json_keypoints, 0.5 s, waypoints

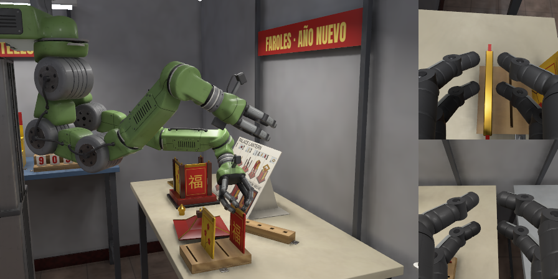R 547 -449 435, 87 0 -50, 0 -100 0, 18, tips 18 -17 147, 18 17 146, -18 17 146, -18 -17 147. L 569 -247 167, -4 -71 -70, -100 1 4, 17, tips 18 17 147, 18 -17 147, -18 -17 147, -18 17 147. Base. Camera 76 -1325 576, 34 93 -17, 94 -35 -2
{"right": {"points": [443.1, -448.8, 494.7, 546.9, -429.8, 434.7, 547.0, -467.3, 434.6], "thumb": [18.4, -16.7, 146.6], "index": [18.4, 16.8, 146.3], "middle": [-18.4, 17.4, 146.4], "ring": [-18.4, -17.0, 146.6]}, "left": {"points": [573.4, -161.5, 250.9, 550.0, -246.5, 167.4, 587.4, -247.1, 165.9], "thumb": [18.4, 16.6, 146.6], "index": [18.4, -16.8, 146.7], "middle": [-18.4, -17.2, 146.7], "ring": [-18.4, 17.4, 146.8]}, "base": [0.0, 0.0, 0.000]}

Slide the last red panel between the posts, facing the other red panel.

{"right": {"points": [443.0, -448.8, 494.7, 546.9, -429.7, 434.7, 546.9, -467.4, 434.7], "thumb": [18.4, -16.8, 146.6], "index": [18.4, 16.9, 146.3], "middle": [-18.4, 16.9, 146.3], "ring": [-18.4, -16.7, 146.5]}, "left": {"points": [573.4, -161.6, 251.0, 558.8, -246.7, 167.0, 578.8, -247.0, 166.2], "thumb": [18.4, 7.3, 146.6], "index": [18.4, -7.1, 146.8], "middle": [-18.4, -8.5, 146.8], "ring": [-18.4, 7.6, 146.8]}}
